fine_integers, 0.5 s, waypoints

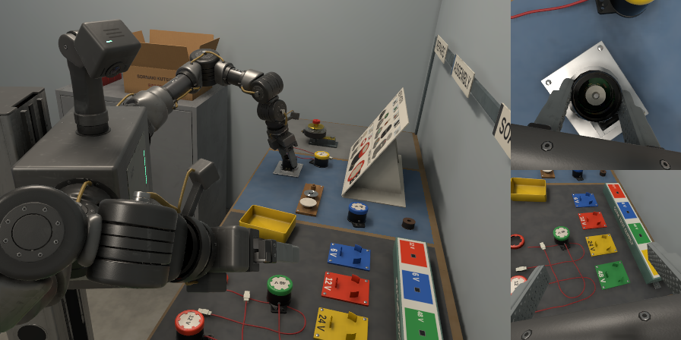R 346 -395 289, 58 61 -54, 81 -45 37, 110. L 553 477 35, 37 16 -92, 41 -91 0, 49. Base. Camera 301 -847 633, 9 90 -43, 100 -8 4
34634,-39453,28872,-21151,-15454,-14072,11000,55283,47653,3503,-29284,-6273,-6130,4950,0,0,0

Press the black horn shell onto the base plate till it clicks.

34946,-39317,28858,-21169,-15458,-14026,11000,55194,47704,4156,-29357,-6283,-5916,3967,12,0,-11
